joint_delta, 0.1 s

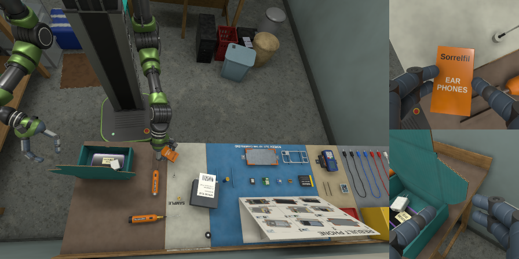R joints 19 -7 98 64 -90 18, 539 -182 181, 78 37 -50, 47 -88 7, 45, tips 0 -32 146, 12 30 146, -12 30 146. L joints 5 -2 88 19 -45 122, 548 276 58, 21 28 -94, 80 -60 0, 42, tips 0 30 145, 12 -27 146, -12 -32 147. Torso joints 785. Base. Camera 819 251 958, -38 17 -91, 15 98 12

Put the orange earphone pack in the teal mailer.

R511476534501485504500t500500500i500500501m500500501 L427475562496477458485t500493498i500502500m500509498 B500500500
